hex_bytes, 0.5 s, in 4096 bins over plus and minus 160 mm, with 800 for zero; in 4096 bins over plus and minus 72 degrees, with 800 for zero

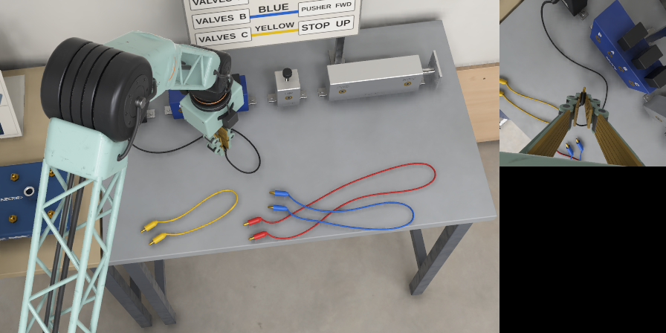R -135 1500 765, 1 100 0, 66 -1 75, 13. Camera 2426, -4 90 42, 100 4 0

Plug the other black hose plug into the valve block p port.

C726E380F8027F9BD2FF9
